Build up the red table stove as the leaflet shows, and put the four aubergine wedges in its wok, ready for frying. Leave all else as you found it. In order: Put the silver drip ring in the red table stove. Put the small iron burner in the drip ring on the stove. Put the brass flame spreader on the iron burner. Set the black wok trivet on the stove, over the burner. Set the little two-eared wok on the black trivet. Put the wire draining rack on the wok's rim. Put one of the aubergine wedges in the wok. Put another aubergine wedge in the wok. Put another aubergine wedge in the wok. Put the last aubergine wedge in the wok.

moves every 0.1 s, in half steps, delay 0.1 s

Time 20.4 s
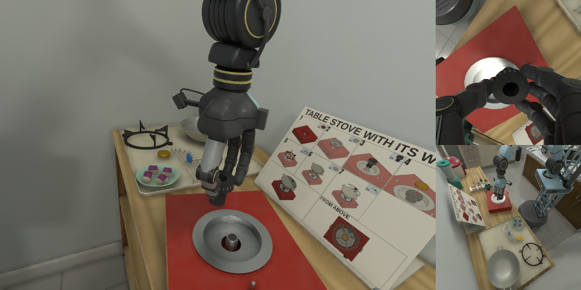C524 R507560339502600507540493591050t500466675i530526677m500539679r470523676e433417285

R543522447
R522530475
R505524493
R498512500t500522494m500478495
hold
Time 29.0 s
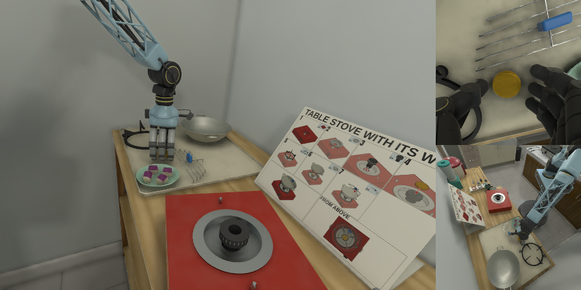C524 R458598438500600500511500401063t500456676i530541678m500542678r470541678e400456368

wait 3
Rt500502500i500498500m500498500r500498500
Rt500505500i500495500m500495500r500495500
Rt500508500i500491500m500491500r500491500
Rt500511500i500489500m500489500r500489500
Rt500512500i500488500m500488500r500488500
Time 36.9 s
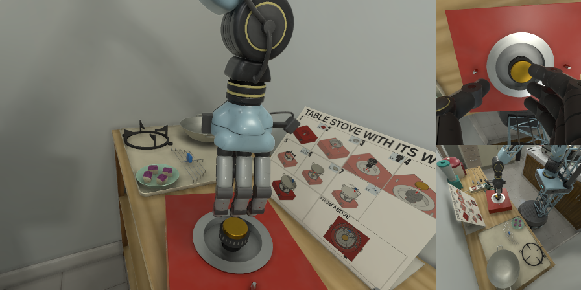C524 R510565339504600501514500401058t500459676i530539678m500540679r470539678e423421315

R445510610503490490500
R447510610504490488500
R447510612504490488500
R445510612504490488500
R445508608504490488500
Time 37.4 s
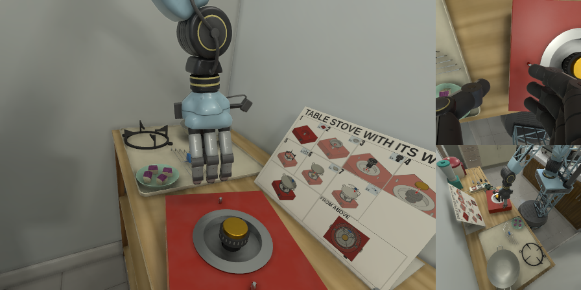C524 R497567367513599503522500403058t500459676i530539678m500540679r470539678e412421326

R445508608504490488500
R445508610503490490500
R447510610503490490500
R447510610504490488500
R445510610504490488500
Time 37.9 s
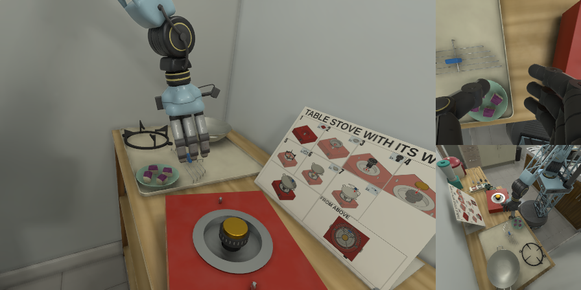C524 R484569395521598507531500405058t500459676i530539678m500540679r470539678e401425338

R443508610504490488500
R445508610504490488500
R445508610504490488500
R445510610504490488500
R447510608506490489500
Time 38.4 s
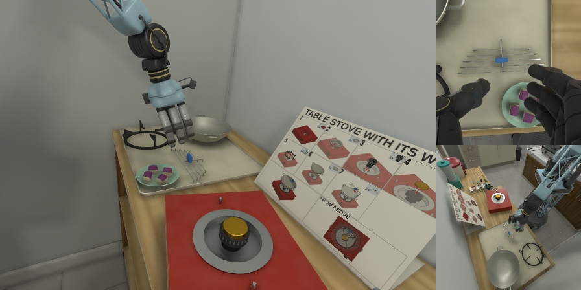C524 R471572423530595511539498408058t500459676i530539678m500540679r470539678e388433351

R447510608506490489500
R447508608504490488500
R445508610504490488500
R443510610504488488500
R445510608504488488500
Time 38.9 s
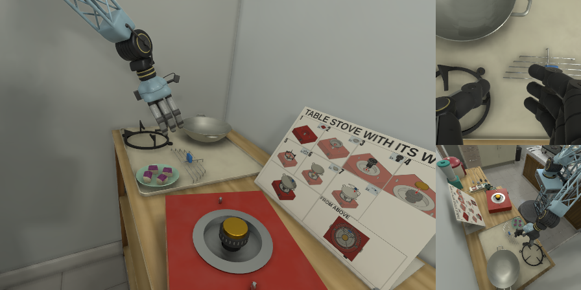C524 R458574451537591516546497411058t500459676i530539678m500540679r470539678e375445364

R450510602504490488500
R453508595503492490500
R462506576503494492500
R475502553503494494500
R484502528503496496500
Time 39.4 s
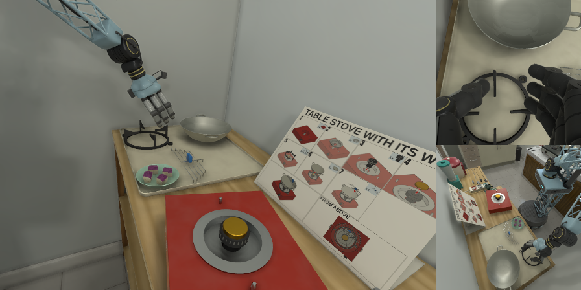C524 R447576475544588520552494415058t500458676i530539678m500540679r470539678e365459374

R494500511
hold
hold
hold
R503510496502500498500t500502500i500498500m500497500r500498500
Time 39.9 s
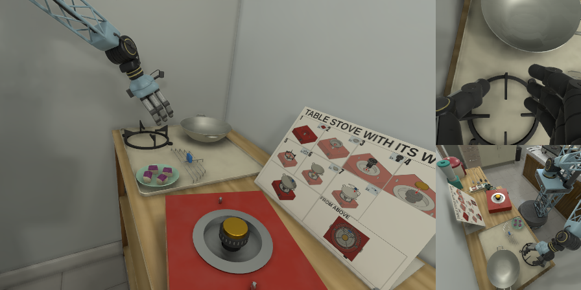C524 R445577479545587522554494416058t500458676i530539678m500540679r470539678e363462376

R503524496t500505500i500495500m500494500r500495500
R503544496i500495500r500495500
R502554500500498500500t500505500i500495500m500494499r500495500
R502554498t500505500i500495500m500494500r500495500
R500544500t500505500i500495500m500495500r500495500
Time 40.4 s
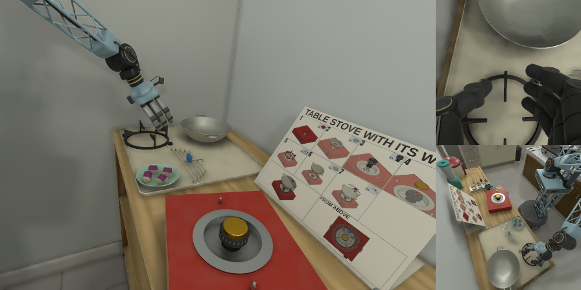C524 R445584479545586523554494416048t500463676i530534678m500534679r470534678e363466378

R498532498t500503499i500498499m500498499r500498499
R500524500t500501500i500499500m500499500r500499500
R500512500t500502500i500499500r500499500
hold
hold
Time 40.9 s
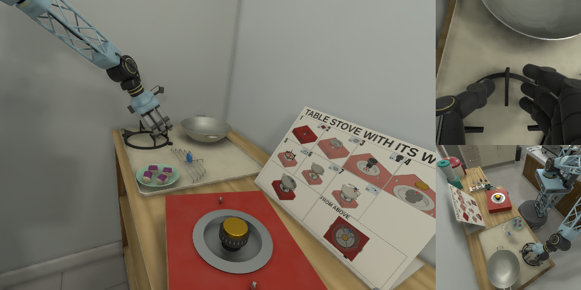C524 R445592479545586523554494416040t500467676i530530678m500530678r470530678e363470380

hold
hold
Rt500503500i500497500m500496500r500497500
Rt500505500i500495500m500494500r500495500
Rt500505500m500494500r500495500
Rt500505500i500495500m500494500r500495500
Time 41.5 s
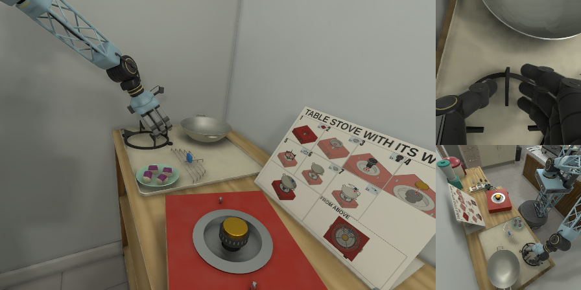C524 R445592479545586523554494416032t500471676i530526678m500526678r470526678e363470380

Rt500505500i500495500m500494500r500495500
Rt500505500i500495500m500494500r500495500
Rt500505500i500495500m500494500r500495500
Rt500505500i500495500m500494500r500495500
Rt500505500i500495500m500494499r500495500
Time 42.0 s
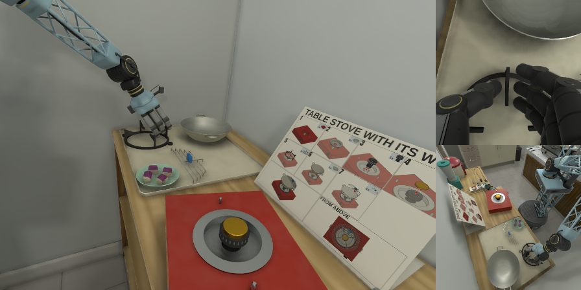C524 R445592479545586523554494416016t500478676i530519678m500518679r470519678e363470380

Rt500505500i500495500m500494499r500495500
Rt500505500i500495500m500494500r500495500
Rt500505500i500495500r500495500
Rt500505500i500495500m500495500r500495500
Rt500499500i500495500m500499500r500495500
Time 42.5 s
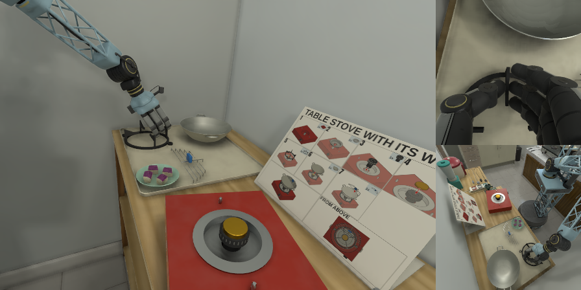C524 R445592479545586523554494416003t500484676i530512678m500510679r470512678e363470380

Rt500501500i500499500m500498500r500499500
Rt500510496i500496498m500494497r500496498
Rt500520491i500492496m500489495r500492496
Rt500526486i500488494m500486493r500489494
Rt500524487m500485493r500492496
Rt500523488i500487494m500484493
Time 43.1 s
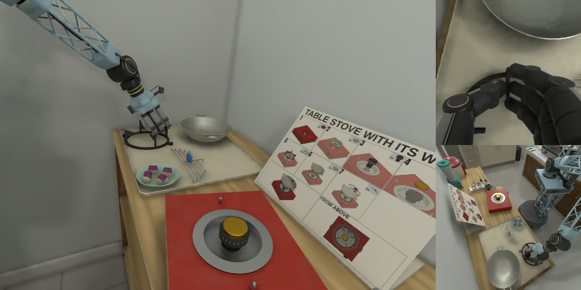C524 R445592479545586523554494416000t500487675i530509678m500510678r470504675e363470380

hold
Ri500488495
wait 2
R500490498499498504500e519484494
R502474498501496510500e540466485
R504450497502494516500e562446476
R502430498501494520500e573436465
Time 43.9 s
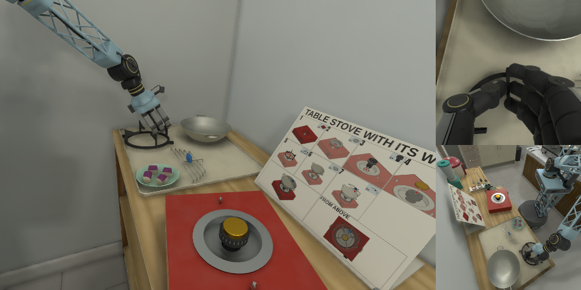C524 R445591479543587524555496417000t500488675i530508677m500510678r470505676e366468379

R500410498499494520500i500491496r500492496e564432460
R503392494e535438460
R511390477499504506500e511438459
R525406449500512502500e500438456
R543436421500518500500e498440455
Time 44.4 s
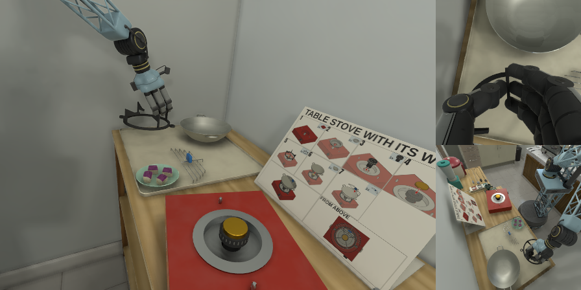C524 R446569478532591526557503418000t500488675i530507677m500510678r470505676e376452369

R551464402498522500500
R554482394498524502500
R557492392498524502500
R559496393498526500500i500492497m500483492r500491496
R557498392498526500500
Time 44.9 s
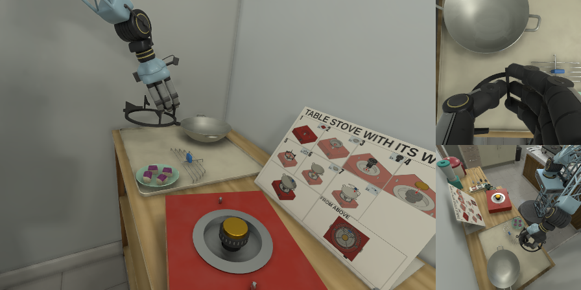C524 R458560454536591520542503409000t500488675i530507676m500510678r470505676e376439359

R556498394498526500500
R557496392500524502500
R555496392498524502500
R557496392498524500500
R556496394498526500500
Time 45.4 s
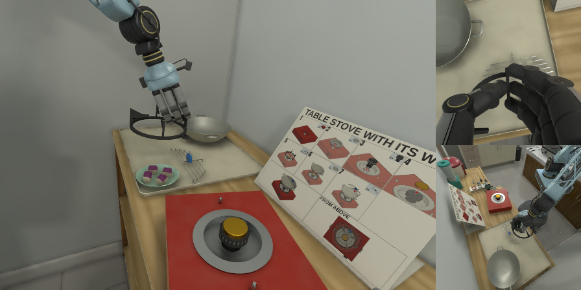C524 R472560427539591512521504402000t500488675i530507677m500510678r470505676e377432351

R556496394500526500500
R559496393500524502500
R559498393498524502500
R556496394498524502500
R554496394498526500500
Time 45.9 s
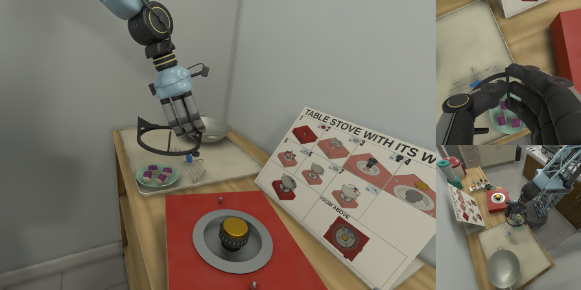C524 R486559400541591503500503400000t500488675i530507677m500510678r470505676e381427346

R557496392500526500500
R559498393500524502500e535490482
R559496393500524502500e539490481
R557496392498524502500e539494483
R554496394498526500500
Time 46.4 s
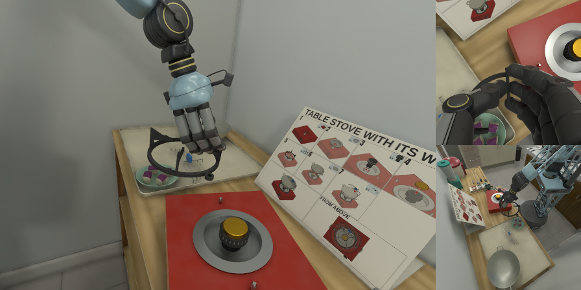C524 R500559373540591495479504402000t500488675i530507677m500510678r470505676e388425342

R556496394500524500500
R559496393500524500500
R559496393500524502500
R556498394500526502500
R557498392500524502500t500522489i500493498m500482492r500491496
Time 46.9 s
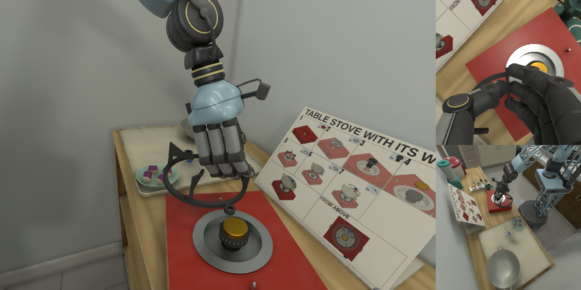C524 R514559346538591486459503409000t500488675i530507677m500510678r470505676e398425339

R554506398500522500500
R548520413500520500500
R532530440500516500500
R516534468
R504526486
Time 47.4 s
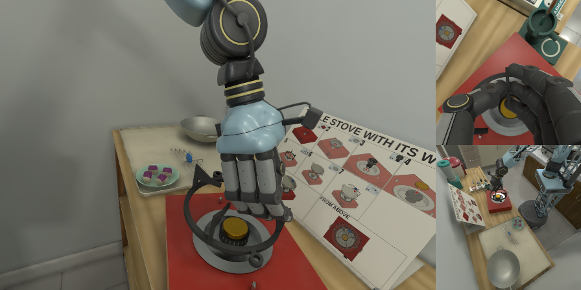C524 R526562323534592479443503418000t500487675i530507677m500509678r470505676e411428337

hold
hold
hold
hold
R500504502496502499500
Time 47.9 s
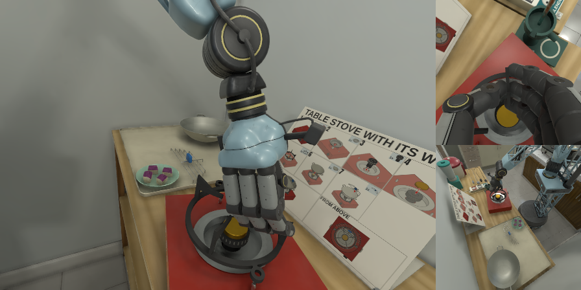C524 R527566322534591479442503419000t500487675i530507677m500509678r470505676e413430338

R499508504493504495500
R497516508489506492500
R497522506489506490500
R498528502
R500532502
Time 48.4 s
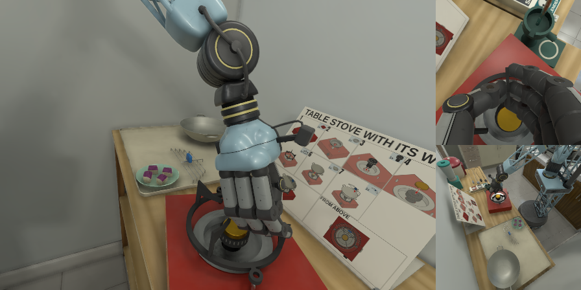C524 R527569322538588472439501421000t500487675i530507677m500509678r470504676e410436347

R500526498500500500500
R498520500
R498510502
hold
hold
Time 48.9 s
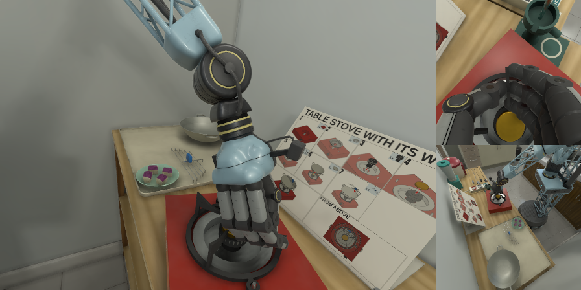C524 R527575322539587470439500421000t500487675i530507677m500509678r470504676e411440351

hold
R500502500500500500500t500517492i500494497m500486494r500494497
Rt500506498i500498499m500495498r500498499
Rt500499500i500501500m500501500r500501500
hold
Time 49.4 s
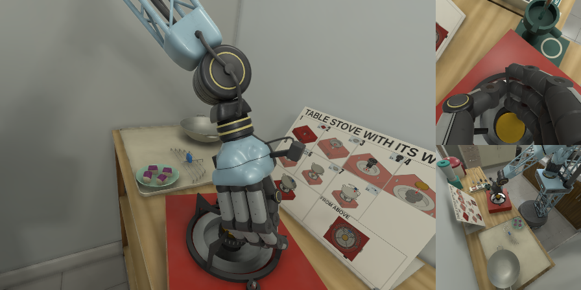C524 R527575322539587470439500421000t500487675i530508677m500510678r470504676e411441351

Ri500501500m500501500r500501500
Rt500499500i500501500r500501500
Rt500497500i500503500m500503500r500504500
Rt500493499i500509500m500508499r500511501
Rt500488500i500512501m500511500r500516502
Rt500487500i500514500m500512500r500520502
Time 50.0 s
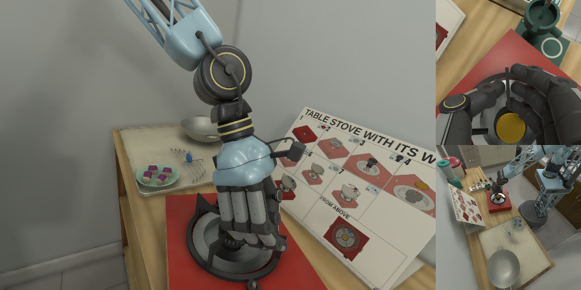C524 R527575322539587471439500421011t500481675i530514678m500516678r470510676e412441351

Rt500488500i500512500m500511500r500524501
Rt500493500r500516501
Rt500497500r500504501
Rr500496500
Ri500501500r500495500
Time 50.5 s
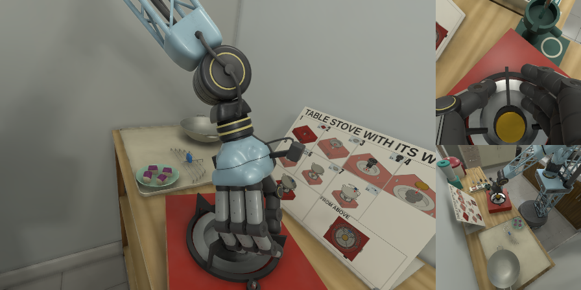C524 R527575323539587471439500421036t500469675i530528678m500528678r470533678e411441351

hold
hold
hold
Re504496497
hold
R500500500e506492501
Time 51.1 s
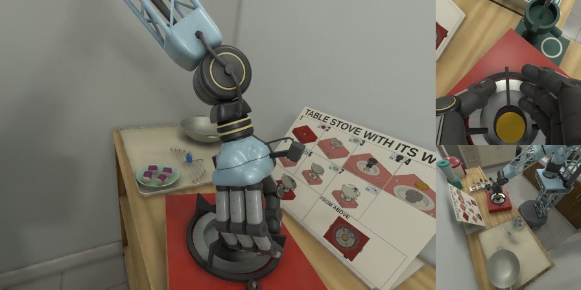C524 R527575323539587471439500421037t500469676i530528678m500529678r470529678e412440351

Re507492505
Re509490507
Re511492508
Re511490508
R500502500e513488508
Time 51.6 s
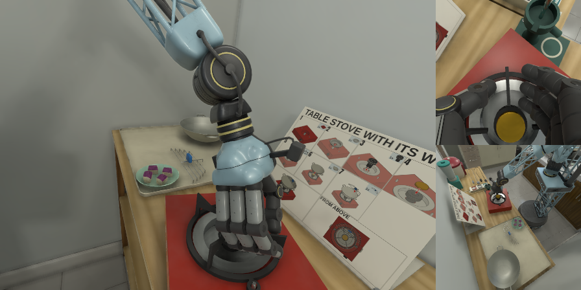C524 R527575323539587470439500421037t500469676i530528678m500529678r470529678e413438352

Re515486508
Re517484508
Re517484508
Re519482509
Re519482511
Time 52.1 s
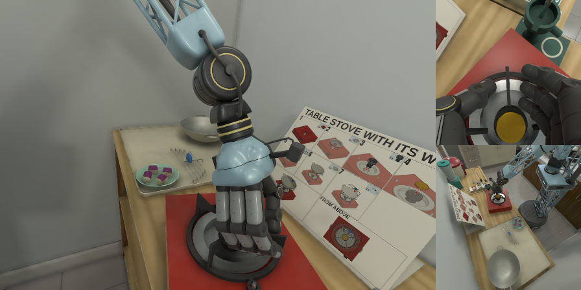C524 R527575323539587470439500421037t500469676i530528678m500529678r470529678e417435354

R500500498e521482511
Re521482511
Re521482509
Re521482509
Re521484509
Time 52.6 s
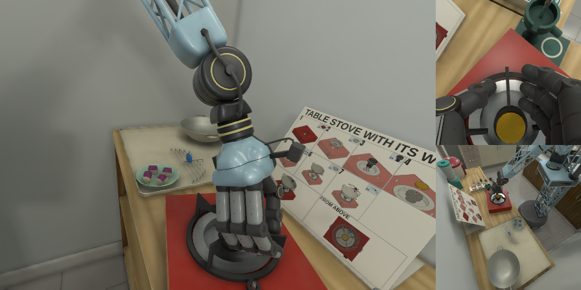C524 R527575323539587470439500421037t500469676i530528678m500529678r470529678e422431357

Re521484509
Re521484509
Re521484509
Re521486509
Re521486507
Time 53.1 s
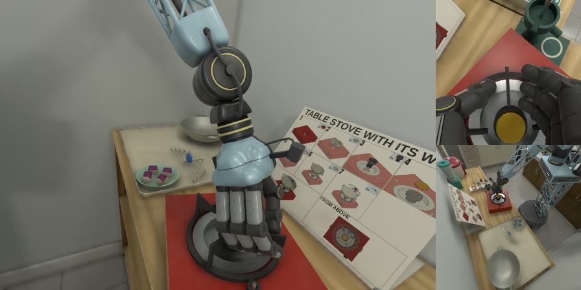C524 R527575323539587470439500421037t500469676i530528678m500529678r470529678e427427359

Re519486507
R500500500e519486507
Re519488507
Re517488506
Re517488506
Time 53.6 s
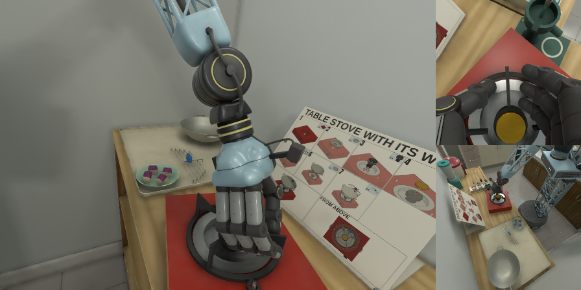C524 R527575323539587470439500421037t500469676i530528678m500529678r470529678e432423362

Re517488506
Re517488506
Re517490506
Re515488506
Re514490504
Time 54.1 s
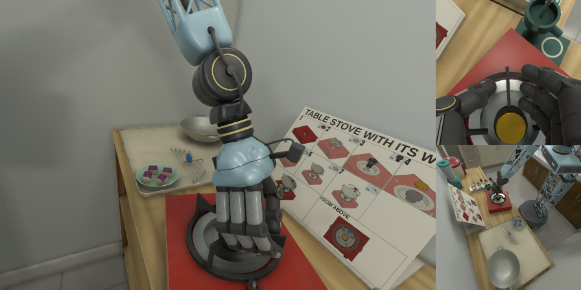C524 R527575323539587470439500421037t500469676i530528678m500529678r470529678e436421363

Re512492504
R500498500e508494503
Re508492501
Re506494501
hold
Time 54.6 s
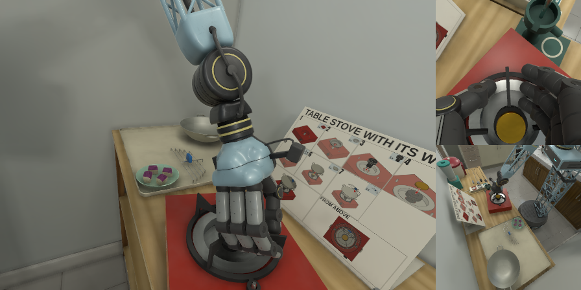C524 R527575323539587470439500421037t500469676i530528678m500529678r470529678e438419364

Re504498501
hold
hold
hold
hold
R498482500
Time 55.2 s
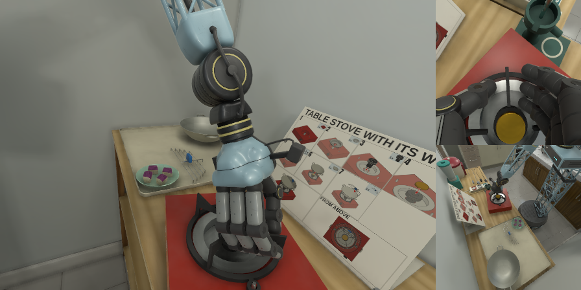C524 R527575323539587470439500421037t500469676i530528678m500529678r470529678e439419365

R498466502
R494442513502500498500
R488432531506500499500
R476442561512500498500
R462470586517498496500
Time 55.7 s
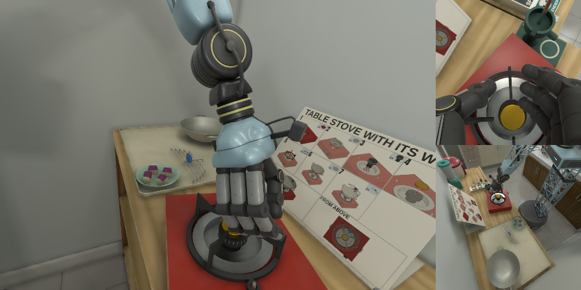C524 R526565326539588472439502421037t500469676i530528678m500529678r470529678e435410364

R454496605521498495500
R451508609521498495500
R454510607523498493500
R454512605523496493500
R454512607523498495500
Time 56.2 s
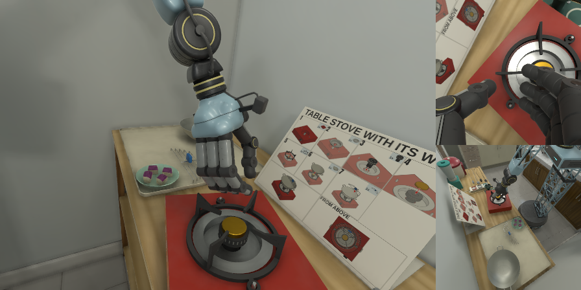C524 R515563350544589487441518422037t500469676i530528678m500529678r470529678e427402365

R454512607523498495500e498488498
R453512609523498495500e503490496
R454510605523496495500
R454512605523496495500
R454512607523498495500e515504494
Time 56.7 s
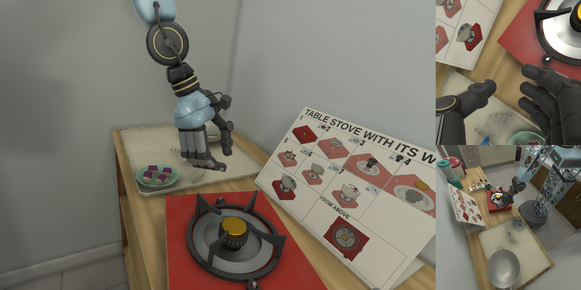C524 R504566378549587505443536426037t500469676i530528678m500529678r470529678e424400365

R454514607523498495500
R456512605523498495500
R456512605523496493500
R454512607523496493500
R454514607523496495500e517532506
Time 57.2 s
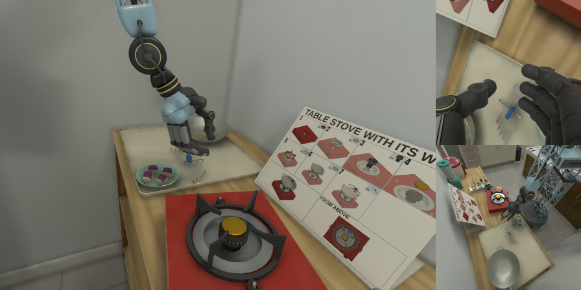C524 R493569405553582522447552433037t500469676i530528678m500529678r470529678e426403366

R454514607523498495500e515536510
R456512605523498495500e506540515
R454512607523496493500e499546520
R454514607523496493500e517552512
R452514607523496493500e514556514
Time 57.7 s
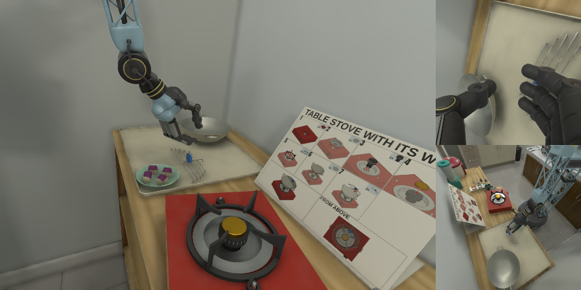C524 R482572432557574537451566443037t500469676i530528678m500529678r470529678e426413370

R456514605523498495500e501560520
R454514605523496495500e484558526
R457512597521496495500
R463510584519496494500
R476508561515498496500
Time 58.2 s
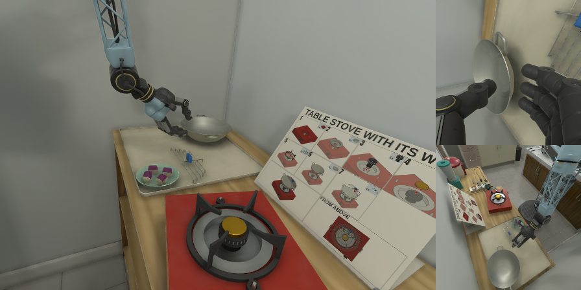C524 R471575459559563551456578456037t500469676i530528678m500529678r470529678e425427376

R483506540510498497500
R491502519
R497500506
hold
hold
